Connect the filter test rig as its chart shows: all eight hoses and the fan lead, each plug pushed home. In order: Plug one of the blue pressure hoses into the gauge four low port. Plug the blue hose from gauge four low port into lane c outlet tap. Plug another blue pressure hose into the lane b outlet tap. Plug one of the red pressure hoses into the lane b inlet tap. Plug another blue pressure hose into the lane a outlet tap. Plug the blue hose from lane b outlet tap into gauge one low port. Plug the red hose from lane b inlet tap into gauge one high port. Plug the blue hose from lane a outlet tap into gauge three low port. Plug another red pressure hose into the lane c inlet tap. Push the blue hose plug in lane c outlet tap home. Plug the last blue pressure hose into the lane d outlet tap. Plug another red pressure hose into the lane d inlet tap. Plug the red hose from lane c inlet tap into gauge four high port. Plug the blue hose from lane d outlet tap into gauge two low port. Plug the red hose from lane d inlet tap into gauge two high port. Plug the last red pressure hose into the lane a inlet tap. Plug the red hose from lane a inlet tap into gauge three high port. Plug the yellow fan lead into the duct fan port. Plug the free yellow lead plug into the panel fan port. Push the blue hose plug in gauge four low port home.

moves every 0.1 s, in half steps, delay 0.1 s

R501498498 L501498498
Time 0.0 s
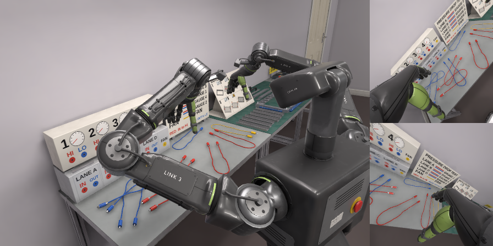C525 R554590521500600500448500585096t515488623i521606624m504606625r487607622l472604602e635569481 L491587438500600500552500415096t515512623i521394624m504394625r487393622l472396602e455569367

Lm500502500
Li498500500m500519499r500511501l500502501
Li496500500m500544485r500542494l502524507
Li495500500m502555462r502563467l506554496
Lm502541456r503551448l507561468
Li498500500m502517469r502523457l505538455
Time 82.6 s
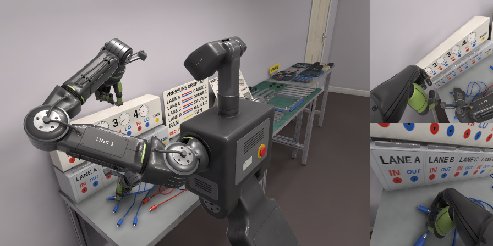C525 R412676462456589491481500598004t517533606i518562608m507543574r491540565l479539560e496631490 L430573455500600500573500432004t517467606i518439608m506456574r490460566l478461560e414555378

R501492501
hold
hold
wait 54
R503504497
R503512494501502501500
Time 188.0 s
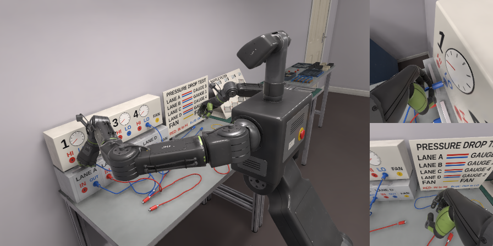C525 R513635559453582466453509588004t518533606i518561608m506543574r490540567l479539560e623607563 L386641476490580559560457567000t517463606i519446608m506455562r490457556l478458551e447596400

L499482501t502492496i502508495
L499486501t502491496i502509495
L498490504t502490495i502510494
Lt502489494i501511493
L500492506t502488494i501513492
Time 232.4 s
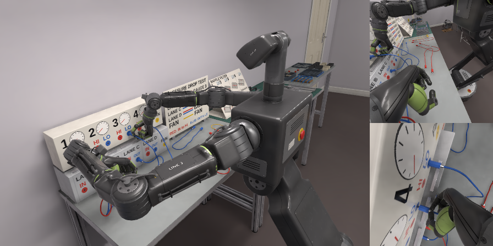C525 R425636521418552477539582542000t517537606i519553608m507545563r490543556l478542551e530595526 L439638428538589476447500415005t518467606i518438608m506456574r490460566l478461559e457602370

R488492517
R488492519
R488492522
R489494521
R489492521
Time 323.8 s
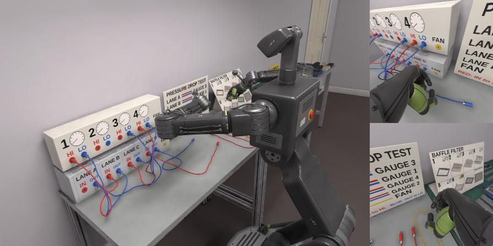C525 R559634620443582490495509599004t517533607i518561608m506543574r490540566l478539559e664592598 L490647550506589545600493500002t518466606i519440607m506457574r490460566l479461559e475599464

L536574568503544506500
L529580566503542506500
L521582560503536506500e519538535
L514578550504530504500e518530530
L506560536503522503500e514528517
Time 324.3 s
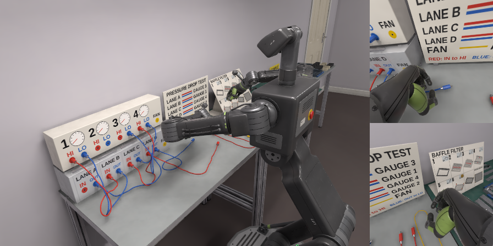C525 R559634621443582490495509599004t517533607i518561608m506543574r490540566l478539559e664592598 L499669568518589541593499462004t518467606i518439608m506456574r490460566l479461560e480609473

L501540518501514501500e510522510
L498518507
L499504501503502500500
L499498499
hold
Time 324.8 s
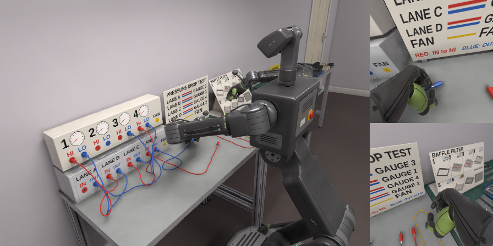C525 R559634620443582490495509599004t517533607i518561608m506543574r490540566l478539559e664592598 L500677573521589540588500453004t518467606i518439608m506456574r490460566l479461560e481612474

hold
L494506500499496499500
L489516502499492499500
L490518504500494500500
L490516504
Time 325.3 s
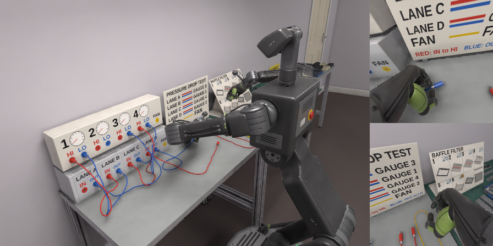C525 R559634621443582490495509599004t517533607i518561608m506543574r490540566l478539559e664592598 L498680573520589540590499456004t518467606i518439608m506456574r490460566l479461560e482614476

L493514501
L494512500
L501506504
L505502509
L507502507i499499500
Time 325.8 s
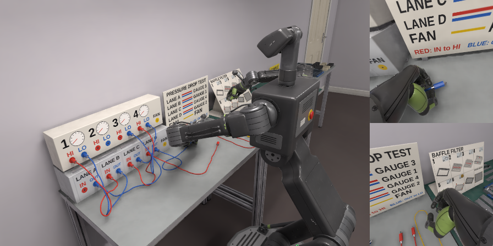C525 R559634620443582490495509599004t517533607i518561608m506543574r490540566l478539559e664592598 L497683575520589541590500457003t518467606i519439608m506456574r490460566l479461560e483616477

hold
Lt499501501
Lt499496501i500504501
Lt500496501
Li501505500
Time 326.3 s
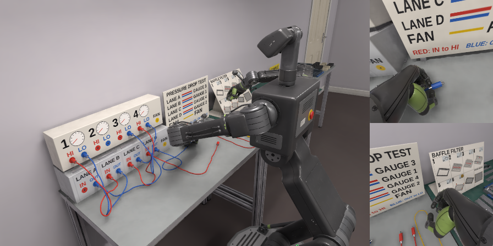C525 R559634620443582490495509599004t517533607i518561608m506543574r490540566l478539559e663592598 L497682576520589541590500457002t517465606i518440608m506457574r490460566l479461560e484616477

L500502497t500499498i500502498m500500499r500500499l500500499
Lt500495496i501505496m500500497r500500497l501500497
Lt501491494i502509494
L500498497t501490495i502509495m500500497r500500497l501499497
L500486497t501492497i501507497m500500497r500500497l501500497
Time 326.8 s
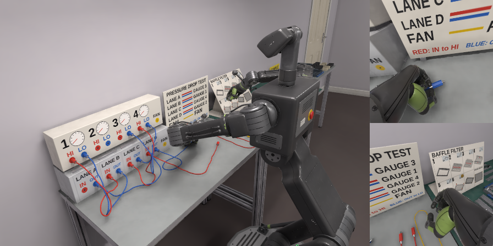C525 R559634621443582490495509599004t517533607i518561608m506543574r490540566l478539559e663592598 L497683576520589541590500457000t518462604i519445605m506457572r490460564l479461557e484616477

L500470497t500497499i500503500m500500497e494480503
L501458499t500497499m500500497r500500497l500500498e493472504
L501456499m500500497r500500497l500500498
L500472497t501495498m500500497l500500498
Li501504498m500500497r499499498l500499498
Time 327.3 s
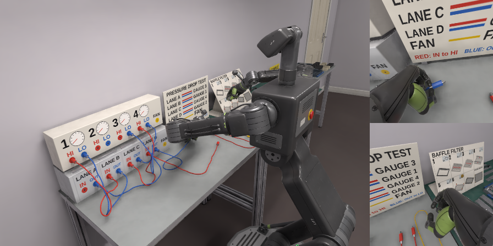C525 R559634621443582490495509599004t517533607i518561608m506543574r490540566l478539559e664592598 L497675576520589541590500457000t518462605i519444607m506456567r491460559l479461554e482611477

hold
L499496499m500499498r500499498l500499499
L502494496
L508480479500494500500
L515462458499488501500m500499499r499499499l500499499
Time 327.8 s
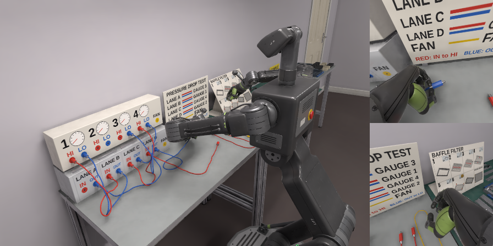C525 R559634621443582490495509599004t517533607i518561608m506543574r490540566l478539559e664592598 L498674575520589541590500457000t518462605i519444607m506455564r490459557l479459552e481611476

L519444433497480500500i501505498e484476474
L519432416497474497500t501493497i501506497r499498499e481468468
L511428407497470497500t501492496i501507496e480470461
L497430404497468497500t501491496i501508496e483472458
L482436405497464497500t501490495i501509495e483468456
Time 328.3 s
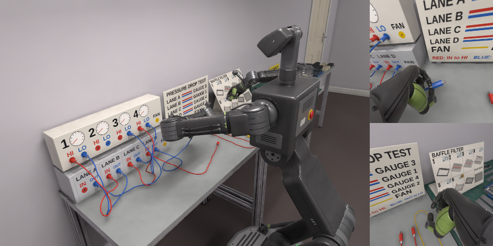C525 R559634620443582490495509599004t517533607i518561608m506543574r490540566l478539559e664592598 L501658555511590543598498478000t518462605i519445607m506455563r490457556l478458551e477604466

L472440406496462496500t501489494i502510494
L462444407497462494500
L453450407497462494500
L446458408497462494500e491474426
L440462408499464493500e495472414
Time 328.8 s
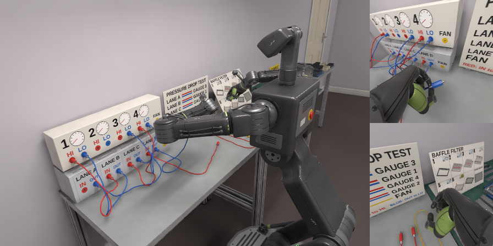C525 R559634620443582490495509599004t517533607i518561608m506543574r490540566l478539559e664592598 L491643530500590543599494513000t518461605i519445606m506455563r490457556l478458551e473597449

L432468410499464493500e501480408
L425476412499466493500t501491496i501509496e508484404
L420482416502468493500t501493496i501508496e516488400
L417484418503468494500t501496499i501504499e521492406
L413488420504470496500t501496498i501505498e527490414
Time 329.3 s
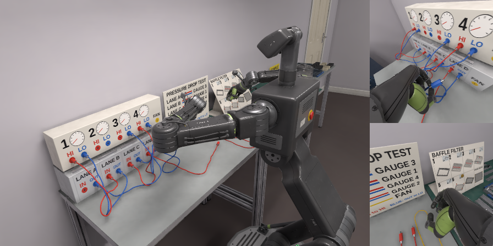C525 R559634620443582490495509599004t517533607i518561608m506543574r490540566l478539559e664592598 L472636506492590543589487544000t517461605i519445607m506455563r490457556l478458551e477592423

L409494424504472496500
L406496429507474496500
L403498438509474497500t501494498
L397502452509476497500i501504498
L391506469507478496500t501494497i501506497
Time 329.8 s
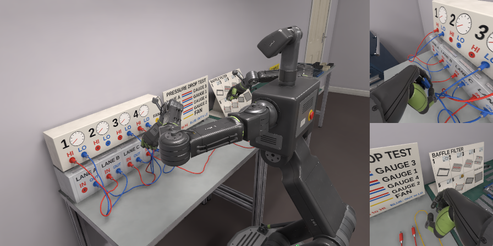C525 R559634620443582490495509599004t517533607i518561608m506543574r490540566l478539559e663593598 L446635488484588545575480564000t518461605i519446607m506455563r490457556l478458551e484592407

L387510491507480496500t501492496i501507496
L389514514507484499500t501491495i501508495
L400518537506492500500t502490495i502509495e470504567
L417518549503496500500t502490495i502509495e471502574
L442512544i502509495
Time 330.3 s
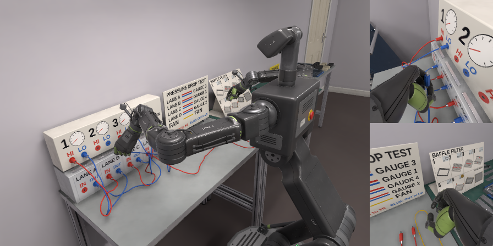C525 R558634620443582490495509599004t517533607i518561608m506543574r490540566l478539559e663592598 L416639490482586548565474572000t518458604i519448606m506455563r490457556l478458551e478593420

L467506532500500503500
L487500518t502490495
Lt502492496i502508496
L501498501t501496498i501505498
Lt501497498i501504498
